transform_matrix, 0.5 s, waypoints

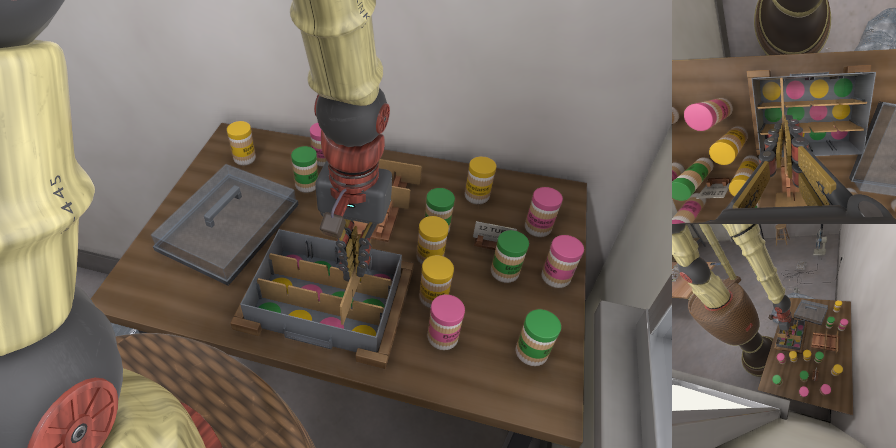R 466 97 110, 0 0 -100, -36 93 0, 2. Base. Camera 46 -237 766, 52 45 -72, 63 -78 -4
matrix: -0.932 -0.362 0.000 0.466 -0.362 0.932 -0.004 0.097 0.002 -0.003 -1.000 0.110; gripper: 0.002
base: 0.000 0.000 0.000

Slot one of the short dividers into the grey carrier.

matrix: -0.932 -0.362 0.000 0.465 -0.362 0.932 -0.003 0.096 0.001 -0.003 -1.000 0.080; gripper: 0.000
